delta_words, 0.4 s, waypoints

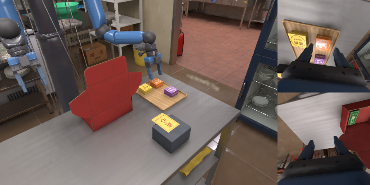R -424 387 616, 26 91 -31, 77 0 64, 65. L 84 562 976, 17 97 -20, 77 0 64, 68. Base. Camera 635, -2 58 82, 100 3 0

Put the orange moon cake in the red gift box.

R right 0 L right 6 down 42 near 10 B500500500
